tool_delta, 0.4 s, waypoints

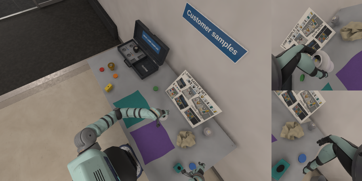R 373 1014 -82, 0 100 0, 81 0 59, 81, tips 13 -10 103, 18 89 104, 3 90 105. L 195 1030 275, 1 100 0, -90 1 -44, 64, tips 12 -2 105, 18 -80 105, 3 -78 106. Base. Camera 1207, -1 90 44, 100 2 0

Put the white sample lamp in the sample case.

R500500500500500500500 L433550495499500494485t501478499i499515501m500508500 B500500500
